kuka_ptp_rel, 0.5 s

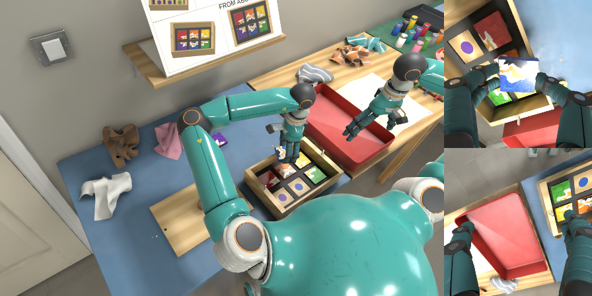R joints 152 99 -82 128 127 -104 -25, 351 -264 197, 0 0 -100, 0 100 0, 126, tips 0 -75 146, 12 74 147, -12 74 147. L joints 129 40 -66 107 -75 99 89, 402 -24 101, -1 0 -100, 99 -15 -1, 51, tips 0 34 146, 12 -34 147, -12 -34 147. Torso joints 312. Base. Camera -121 359 862, 60 -19 -78, -26 -97 3

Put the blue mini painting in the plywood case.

L: PTP_REL {A1 0.20, A2 -3.58, A3 1.96, A4 4.25, A5 0.41, A6 0.58, A7 -11.75}
L: GRIP(36.4)
